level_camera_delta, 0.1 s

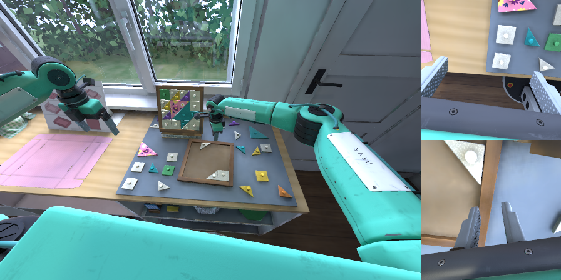R 27 573 529, 0 100 0, -20 0 98, 28. L -412 373 377, 0 100 0, 99 0 -15, 110. Base. Head 9 49. Camera 1401, 0 75 66, 100 0 0

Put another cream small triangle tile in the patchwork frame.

R552501522500520500500 L500500500500500500500 B500500500
